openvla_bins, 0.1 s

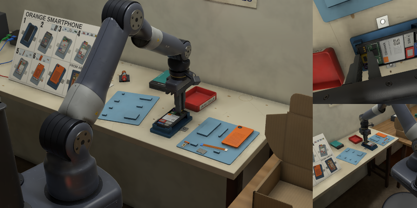R 84 11 1849, 4 87 49, -56 43 -71, 13. Camera 963, -4 -87 -49

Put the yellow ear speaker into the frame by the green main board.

128 128 128 128 128 128 65
